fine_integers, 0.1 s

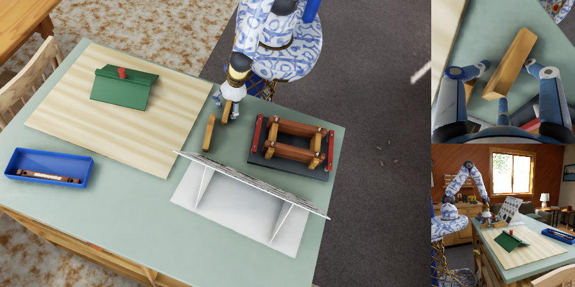R 351 -156 18, 0 -5 -100, 20 98 -5, 51, tips 0 -33 147, 29 17 147, -29 17 147. Base. Camera 1100 -248 1022, -51 4 -86, -4 100 7
35064,-15596,1789,-3111,-31251,728,5056,0,-3317,14654,2881,1661,14661,-2891,1677,14660,0,0,0

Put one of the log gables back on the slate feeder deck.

35062,-15594,1803,-3111,-31255,735,3665,0,-2467,14804,2281,1361,14661,-2291,1277,14660,6,6,0
